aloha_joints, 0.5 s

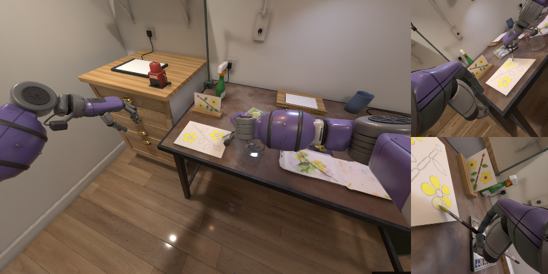R joints 92 53 -88 98 11 -69 59, 601 -323 62, 18 -52 -84, 98 5 19, 0, tips 18 37 106, 19 54 108, 6 45 63, -10 43 56. L joints 83 37 -39 80 89 -66 -40, 619 131 190, 13 -25 -96, -45 85 -28, 32, tips 15 -23 124, 21 -70 126, 4 -70 125, -13 -71 122. Torso joints 393. Base. Camera 175 -23 523, 66 -19 -72, -28 -96 0
[1.453, 0.654, -0.685, 1.398, 1.552, -1.144, -0.690, 0.33, 0.015, -0.023, 0.124, 0.021, -0.070, 0.126, 0.004, -0.070, 0.125, -0.013, -0.071, 0.122, 1.601, 0.927, -1.541, 1.719, 0.183, -1.201, 1.027, 0.00, 0.018, 0.037, 0.106, 0.019, 0.054, 0.108, 0.006, 0.045, 0.063, -0.010, 0.043, 0.056, 0.393, 0.000, 0.000, 0.000]

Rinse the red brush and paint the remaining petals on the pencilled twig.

[1.453, 0.654, -0.685, 1.398, 1.552, -1.144, -0.690, 0.33, 0.015, -0.024, 0.124, 0.021, -0.070, 0.126, 0.004, -0.070, 0.125, -0.013, -0.071, 0.122, 1.598, 0.904, -1.531, 1.719, 0.183, -1.224, 1.024, 0.00, 0.018, 0.049, 0.100, 0.022, 0.041, 0.097, 0.006, 0.045, 0.063, -0.010, 0.043, 0.056, 0.393, 0.000, 0.000, 0.000]
